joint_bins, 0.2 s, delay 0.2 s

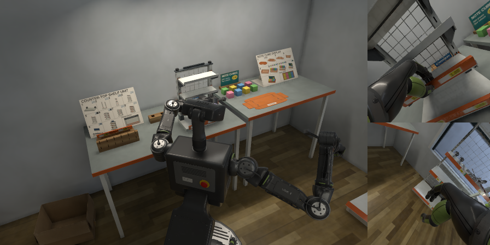R joints 143 113 -96 115 68 -99 22, 290 -582 937, 7 -5 -100, 86 -50 8, 42, tips 15 18 124, 24 75 125, 6 75 125, -10 40 66, -21 39 59. L joints 105 16 -111 67 44 -88 100, 695 206 907, 34 34 -88, -62 -62 -48, 7, tips 15 -36 125, 24 -58 125, 7 -57 126, -10 -42 57, -22 -42 51. Torso joints 239. Base. Camera -837 -321 1798, 77 35 -53, 37 -93 -7

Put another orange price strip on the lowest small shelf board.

128 128 128 128 128 128 128 112 128 128 128 128 128 128 128 128 128 128 128 128 128 128 128 127 128 130 126 131 129 126 0 128 128 128 128 128 128 128 128 128 128 128 128 128 128 128 128 128 128 128
